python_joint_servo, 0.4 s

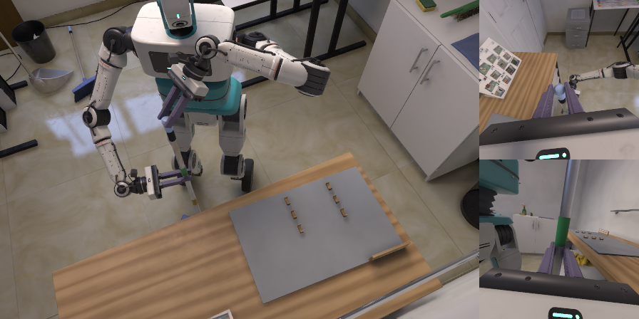R joints 36 25 -68 57 -34 79 -118, 362 9 54, -35 94 -1, 94 35 -1, 20. L joints 116 39 -73 132 91 -73 -123, 371 -2 431, 50 -50 -71, -71 -71 0, 28. Torso joints 372. Base. Camera 985 326 1309, -49 -8 -87, -12 99 -3
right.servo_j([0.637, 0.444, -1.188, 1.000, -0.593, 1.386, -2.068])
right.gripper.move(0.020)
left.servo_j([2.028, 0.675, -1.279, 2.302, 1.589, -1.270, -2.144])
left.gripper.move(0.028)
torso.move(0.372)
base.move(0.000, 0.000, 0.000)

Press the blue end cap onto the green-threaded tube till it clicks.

right.servo_j([0.634, 0.442, -1.186, 0.994, -0.592, 1.390, -2.073])
right.gripper.move(0.000)
left.servo_j([2.032, 0.677, -1.274, 2.300, 1.595, -1.274, -2.145])
left.gripper.move(0.060)
